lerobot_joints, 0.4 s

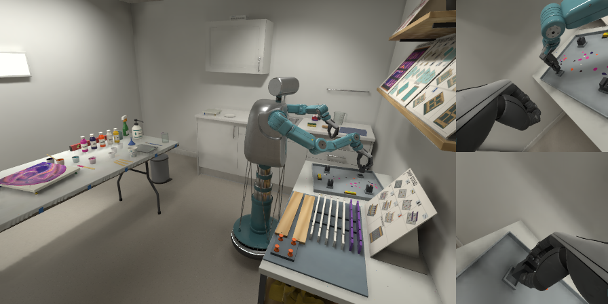R joints 62 -2 -42 54 9 -73 43, 662 -65 84, 0 0 -100, 99 -12 0, 25, tips 15 26 124, 21 66 125, 4 67 125. L joints 82 50 -72 120 58 -77 51, 484 160 211, 0 0 -100, -95 32 0, 0, tips 14 -42 123, 21 -50 125, 4 -49 124. Torso joints 355. Base. Camera -5 -1707 738, -15 92 -36, 98 17 3
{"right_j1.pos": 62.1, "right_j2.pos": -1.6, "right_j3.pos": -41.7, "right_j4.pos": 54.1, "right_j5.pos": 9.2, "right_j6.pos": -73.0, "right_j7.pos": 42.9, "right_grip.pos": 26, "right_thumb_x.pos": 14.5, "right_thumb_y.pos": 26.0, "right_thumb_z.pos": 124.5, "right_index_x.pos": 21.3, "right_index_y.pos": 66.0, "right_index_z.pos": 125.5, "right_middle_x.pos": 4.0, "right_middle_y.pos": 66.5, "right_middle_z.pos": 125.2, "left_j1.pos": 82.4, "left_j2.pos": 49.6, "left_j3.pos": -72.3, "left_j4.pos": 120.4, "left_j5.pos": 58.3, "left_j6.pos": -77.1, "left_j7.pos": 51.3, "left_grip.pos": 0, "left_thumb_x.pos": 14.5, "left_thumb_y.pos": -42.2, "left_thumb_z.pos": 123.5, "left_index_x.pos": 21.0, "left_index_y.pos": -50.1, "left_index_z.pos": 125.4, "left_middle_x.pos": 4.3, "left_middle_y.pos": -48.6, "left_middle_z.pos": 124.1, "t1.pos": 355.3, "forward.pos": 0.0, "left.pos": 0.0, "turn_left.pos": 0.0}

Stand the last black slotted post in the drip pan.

{"right_j1.pos": 62.3, "right_j2.pos": -1.8, "right_j3.pos": -41.8, "right_j4.pos": 53.6, "right_j5.pos": 9.1, "right_j6.pos": -73.0, "right_j7.pos": 42.9, "right_grip.pos": 11, "right_thumb_x.pos": 15.2, "right_thumb_y.pos": 39.0, "right_thumb_z.pos": 121.5, "right_index_x.pos": 20.9, "right_index_y.pos": 57.5, "right_index_z.pos": 123.3, "right_middle_x.pos": 4.1, "right_middle_y.pos": 61.7, "right_middle_z.pos": 123.5, "left_j1.pos": 82.3, "left_j2.pos": 49.7, "left_j3.pos": -72.3, "left_j4.pos": 120.4, "left_j5.pos": 58.3, "left_j6.pos": -77.0, "left_j7.pos": 51.3, "left_grip.pos": 0, "left_thumb_x.pos": 16.1, "left_thumb_y.pos": -53.2, "left_thumb_z.pos": 119.2, "left_index_x.pos": 20.1, "left_index_y.pos": -41.1, "left_index_z.pos": 121.4, "left_middle_x.pos": 4.5, "left_middle_y.pos": -46.1, "left_middle_z.pos": 122.9, "t1.pos": 355.3, "forward.pos": -0.3, "left.pos": -0.7, "turn_left.pos": 0.0}
